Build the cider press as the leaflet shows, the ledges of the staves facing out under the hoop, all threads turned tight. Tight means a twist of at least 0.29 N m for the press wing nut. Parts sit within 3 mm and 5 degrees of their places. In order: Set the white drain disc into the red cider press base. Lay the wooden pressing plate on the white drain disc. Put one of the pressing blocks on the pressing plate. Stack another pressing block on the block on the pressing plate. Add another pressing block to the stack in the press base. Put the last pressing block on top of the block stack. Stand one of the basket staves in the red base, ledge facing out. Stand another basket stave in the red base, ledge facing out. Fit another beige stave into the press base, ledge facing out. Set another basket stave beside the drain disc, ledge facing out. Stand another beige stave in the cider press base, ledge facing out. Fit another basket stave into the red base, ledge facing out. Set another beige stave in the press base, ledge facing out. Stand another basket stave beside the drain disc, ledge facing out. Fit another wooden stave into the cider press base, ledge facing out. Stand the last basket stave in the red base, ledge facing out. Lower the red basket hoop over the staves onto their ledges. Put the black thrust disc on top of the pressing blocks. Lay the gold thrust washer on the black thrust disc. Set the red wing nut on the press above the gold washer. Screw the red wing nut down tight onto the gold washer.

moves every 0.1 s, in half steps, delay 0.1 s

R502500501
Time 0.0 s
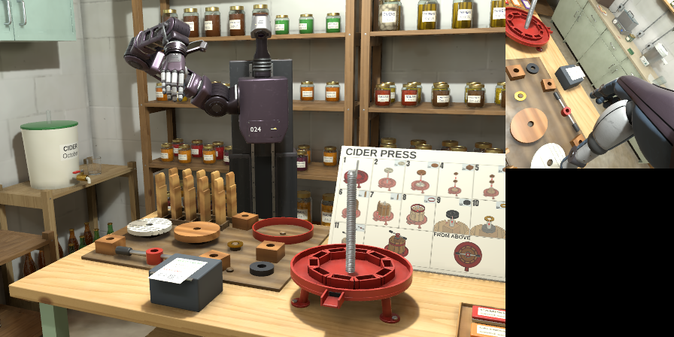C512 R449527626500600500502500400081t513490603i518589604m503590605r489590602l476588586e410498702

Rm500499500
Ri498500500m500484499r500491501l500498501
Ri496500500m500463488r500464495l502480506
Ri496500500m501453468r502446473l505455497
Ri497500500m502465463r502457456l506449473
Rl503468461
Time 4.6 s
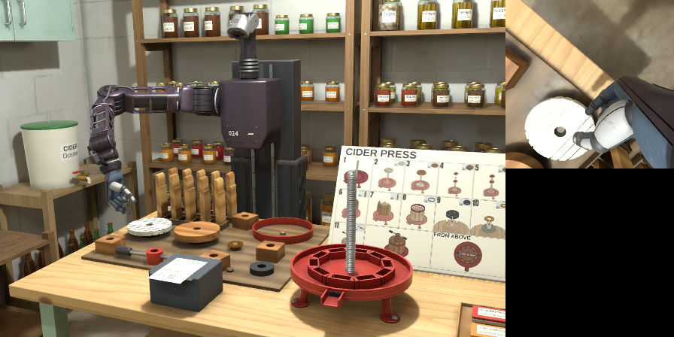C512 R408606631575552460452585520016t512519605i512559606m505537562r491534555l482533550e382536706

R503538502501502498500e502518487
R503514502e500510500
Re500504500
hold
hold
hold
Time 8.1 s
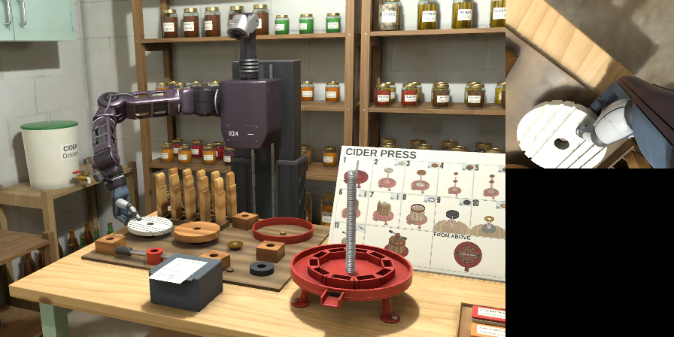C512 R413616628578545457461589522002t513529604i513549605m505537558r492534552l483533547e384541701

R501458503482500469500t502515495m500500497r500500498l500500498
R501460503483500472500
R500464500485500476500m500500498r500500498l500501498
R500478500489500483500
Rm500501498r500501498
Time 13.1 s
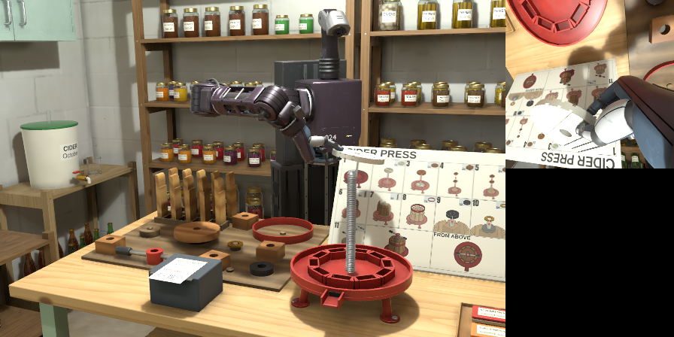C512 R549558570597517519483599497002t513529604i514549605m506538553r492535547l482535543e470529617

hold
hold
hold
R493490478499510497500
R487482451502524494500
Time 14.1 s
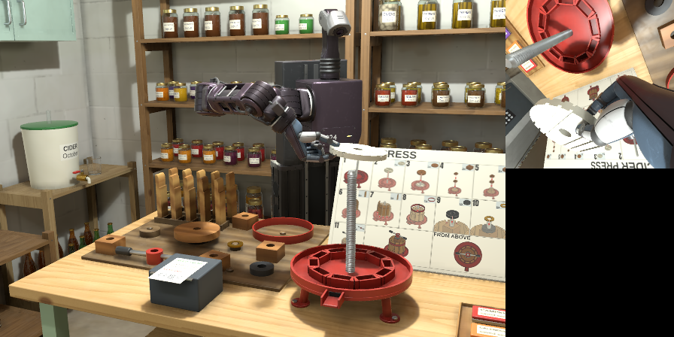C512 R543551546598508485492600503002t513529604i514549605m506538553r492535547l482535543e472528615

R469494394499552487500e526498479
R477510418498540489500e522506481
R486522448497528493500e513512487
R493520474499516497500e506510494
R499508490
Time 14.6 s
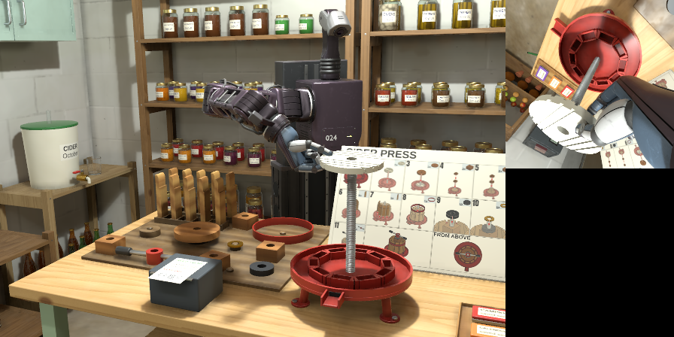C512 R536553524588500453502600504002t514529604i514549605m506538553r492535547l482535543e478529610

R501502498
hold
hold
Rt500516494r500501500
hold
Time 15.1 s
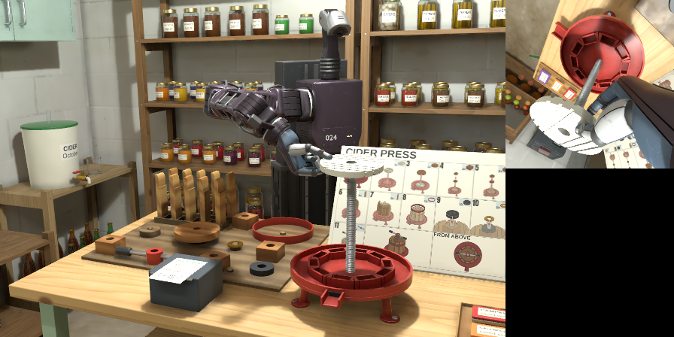C512 R536554523588500452502600504002t514529604i514549605m506538553r492535547l482535543e479529609

hold
R502496504
R501496506498500499500
hold
hold
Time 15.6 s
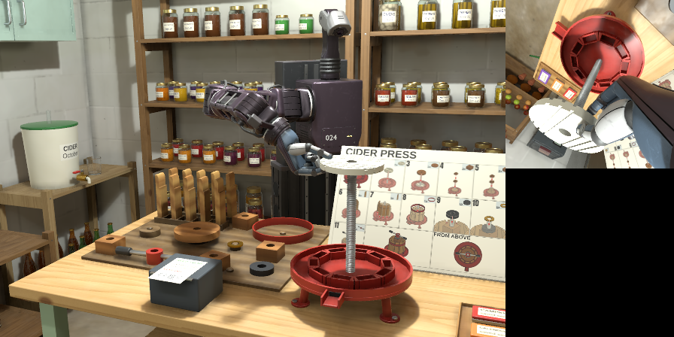C512 R536553524588500452503600504002t513529604i514549605m506538553r492536547l482535543e479529609

hold
R503510502497498501500
R503520502494496498500
R503528502
R501530503
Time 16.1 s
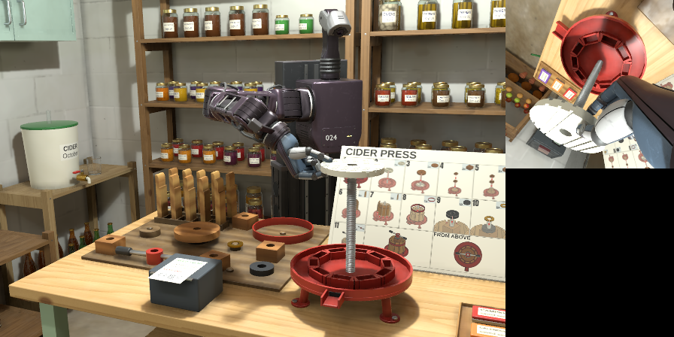C512 R536556523588498453503600502002t513529604i514549605m506538553r492536547l482535543e478531609

R502532504
R502538504501500503500
R502554504501500506500
R501572503503500507500
R501582503505500508500
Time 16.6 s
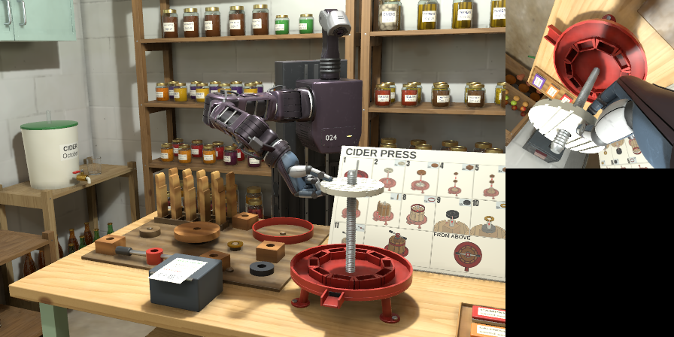C512 R536567524588500453501600502002t513529604i514549605m506538553r492536547l482535543e478535609

R502584501505500508500t503516494i502490497
R502584501505500508500
R502582504505500508500
R502572504503500507500t502515494i501488496
R501558503501500506500
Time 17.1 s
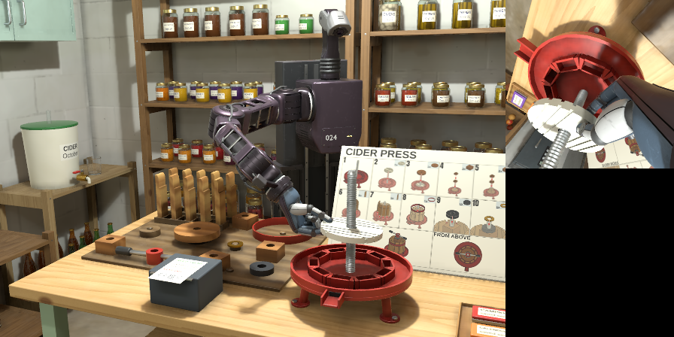C512 R537589524588508454495600506001t513530604i514550605m506538553r492536547l482535543e482544606

R501542503
R501528503501500503500
R502514504
hold
R501498503
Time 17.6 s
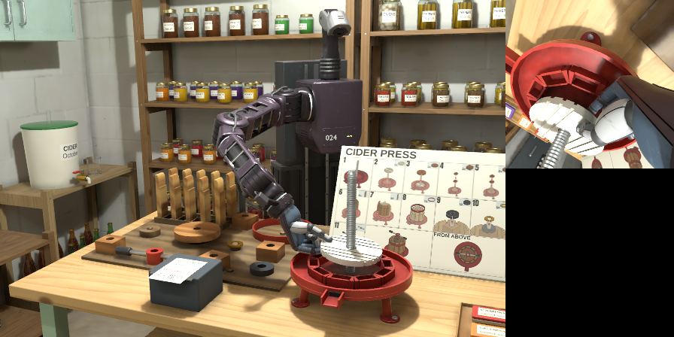C512 R536598523588510454492599507001t513531604i513550605m506538553r492536547l482535543e484549605

hold
hold
Rt501507498i501493498
Rt499500500i500499500
Rt500498500i500502500
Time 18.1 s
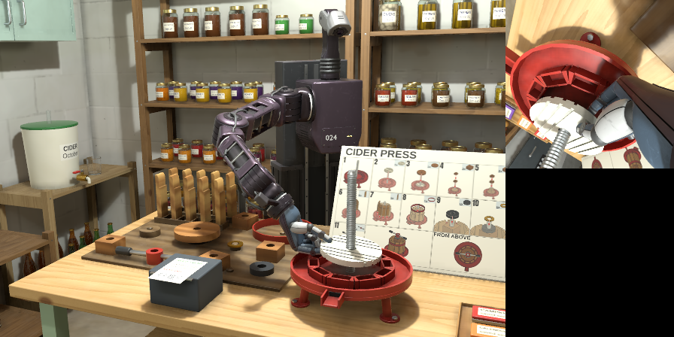C512 R536598523588510454492599507002t514530604i513550605m506538553r492536547l482535543e484549605

Rt500496500i500504500
Ri500504500
Rt500497500
Ri499502500
hold
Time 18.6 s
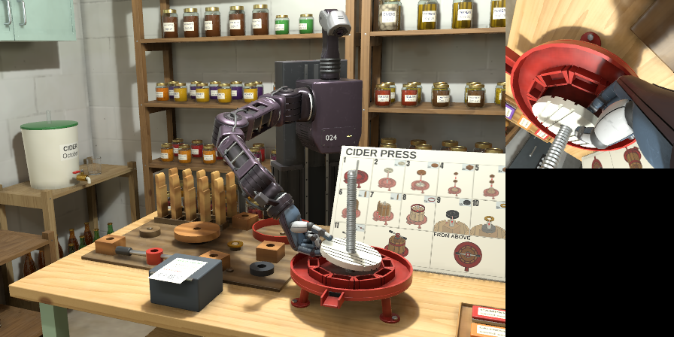C512 R536598523588510454492599507009t513526604i513556606m506538553r492536547l482535543e484549605

hold
Ri500500499
R497498505
R488498511
R479498515
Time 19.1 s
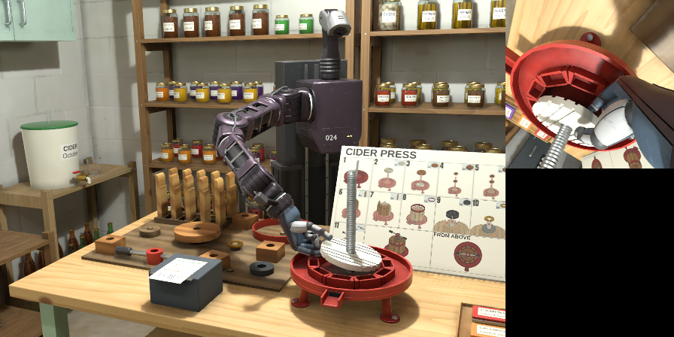C512 R536598524588510454492599507010t513525604i513556605m506538553r492536547l482535543e484549606

R475498517i501499500
R475492517
R471482519
R467466521t500499500i500499500m500499503r500499502l500499502
R465450520t500498500m500499506r500499503l500499503
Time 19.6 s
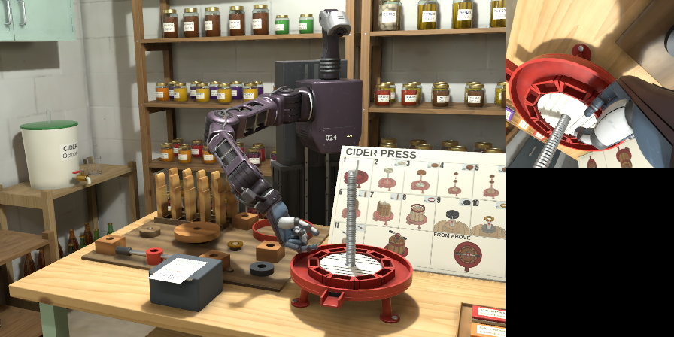C512 R529596528588510454492599507009t513525604i513556605m506538553r492536547l482535543e478548609

R454444530497500505500t499491500i499507500m500498506r500497504l501498503
R436448547491502511500m500500503r500499505l501499504
R415466564486504517500t500494500m500500502l500500503
R402484577484506521500m500500503l500500503
R398500584486508522500m500500503r500500502
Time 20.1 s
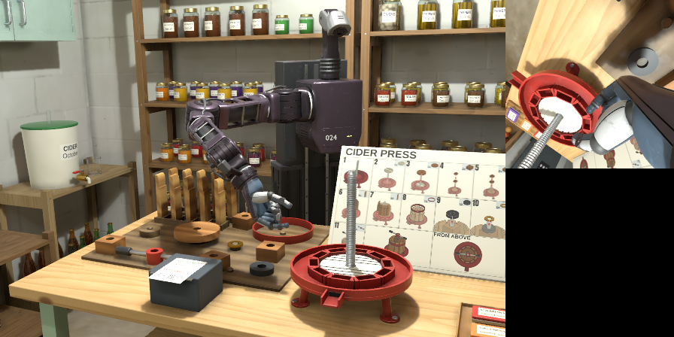C512 R513585538586515451484599501020t512517604i513562605m506537559r492534553l482533548e465541621

R401508586489508521500
R404512588493508522500l500500501
R408512590495508518500r500500501
R411512592499508516500e471510607
R412512598503508514500e478516610
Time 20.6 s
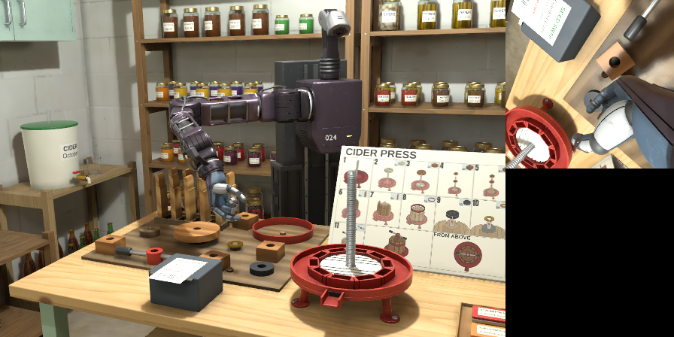C512 R487588559578525443467594495021t513516604i513562605m506537562r492534555l482533550e450542648

R417512598507508512500
R417514601511508509500
R421514603514508507500
R427512605518508505500
R430512607519508503500e510498580
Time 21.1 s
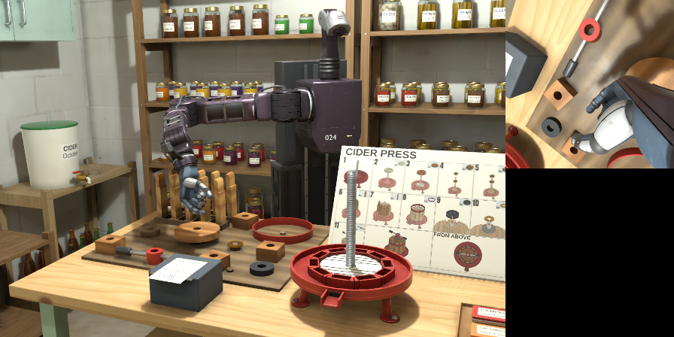C512 R466591585571536440458591505021t513516604i513562605m506537562r492534555l482533550e447543675

R432512608523508501500e513500575
R432514611525508498500
R436516613528508497500
R453538591524506496500e508474532
R471576555517502497500e499490502
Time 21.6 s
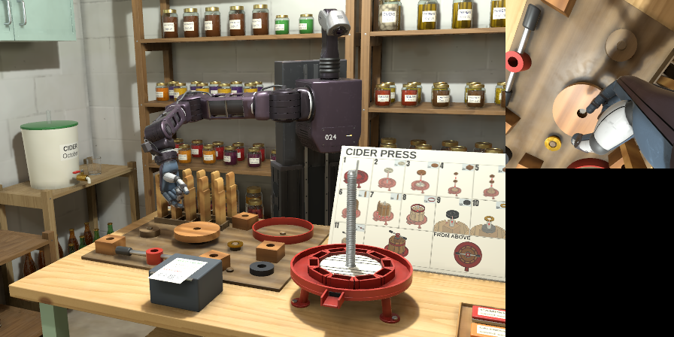C512 R448596613567548443460588526021t513516604i513562605m506537562r492534555l482533550e450542694

R486594525
R497582505504500501500
R502552501
R504524501
R503506499
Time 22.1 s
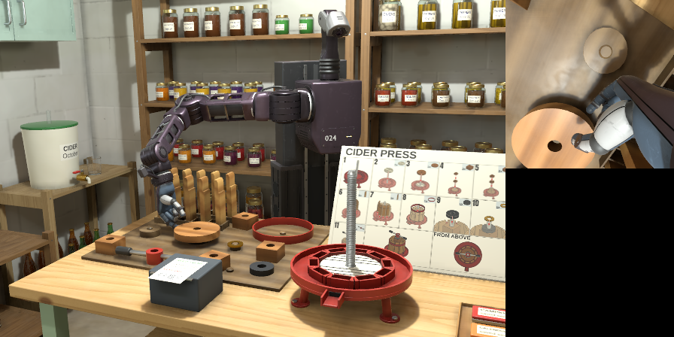C512 R445614618568550446461587531021t513516604i513562605m506537562r492534555l482533550e449543693

hold
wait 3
R502498497
R503500495
R503500495
hold
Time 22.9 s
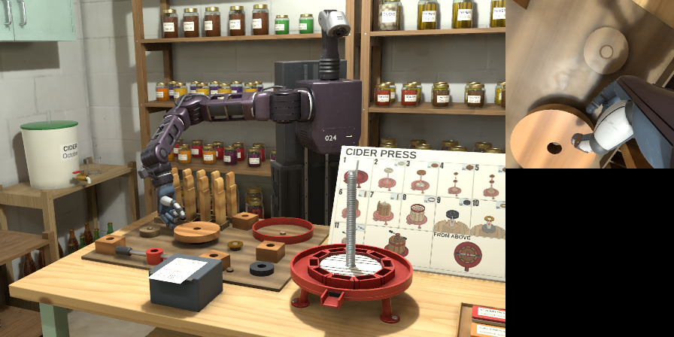C512 R445614618567550446461587531021t513516604i513562605m506537562r492534555l482533550e449543692

hold
R504508498
R508516495
R513514492
R517508489
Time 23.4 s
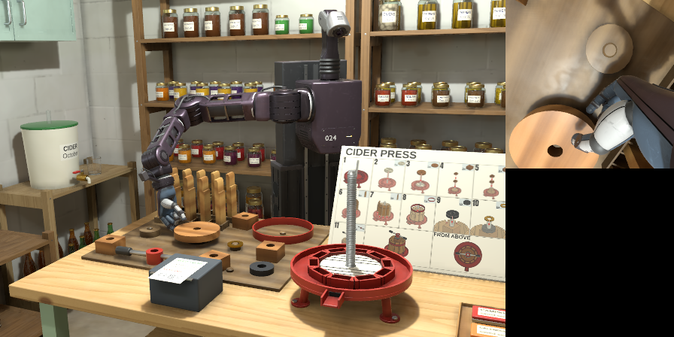C512 R446616617567550446461587531021t513516604i513562605m506537562r492534555l482533550e449544691

R519502486
R519502486t500505500i500496500
hold
R507500497
Rt500504500i500496500
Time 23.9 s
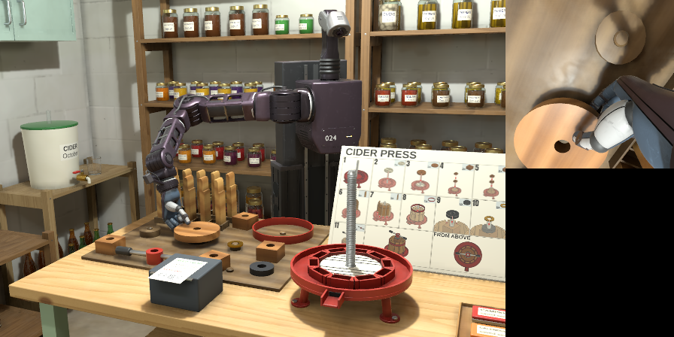C512 R449617614567550446461587531015t513520604i513559605m506537562r492534555l482533550e448543689

hold
Rt500504500i500501500
Rt500504500
hold
Rt500504500
Rt500501500i500498500
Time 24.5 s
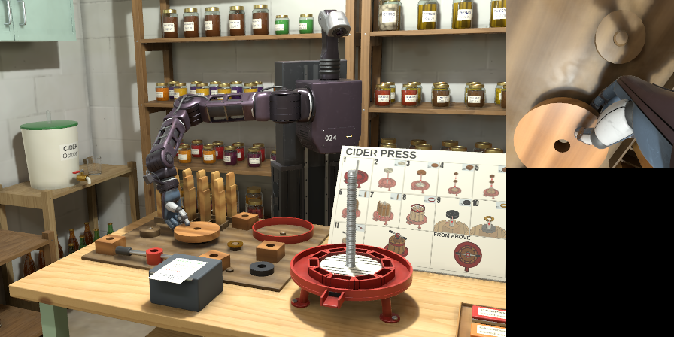C512 R450617614567550446461587531010t513526605i513560605m506537562r492534555l482533550e448543689

Rt500506498i501493499m500500499r500500499l500500499
Rt501512496i502487497m500500497r500500497l501500498
Rt501514495i502486496
Rt501514495m500500497l501500498
R501496498499500497500m500500497r500500498l500500498
R501484498490500486500t501513496r500500498l500500498
R500472500480500475500m500500497r500500498l500500498
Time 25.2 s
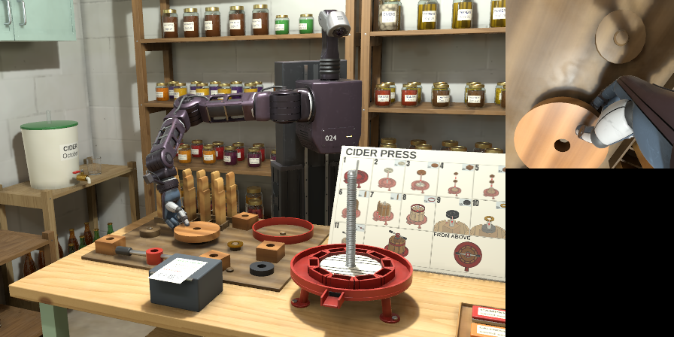C512 R450617614568549446462587531006t513528604i513557605m506537558r492534552l483533547e448544689

R499464502473500468500
R502460501471500467500i501488497m500500498r499500498l500501498e514550526
R503462499473500468500e514550519
R503466499475500472500m500501498r500500498l500501498
R501478498485500483500
